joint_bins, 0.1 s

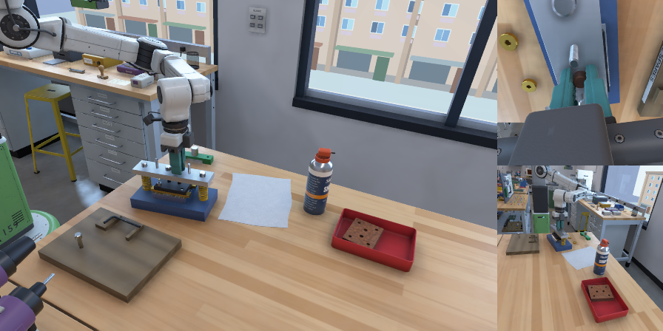R joints -58 73 93 97 -73 -89 -48, 782 48 128, 0 0 -100, 15 -99 0, 15. Torso joints 594. Base. Camera 1281 -687 667, -31 80 -51, 92 38 4

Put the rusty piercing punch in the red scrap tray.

128 131 124 130 125 124 127 24 128 128 128 128
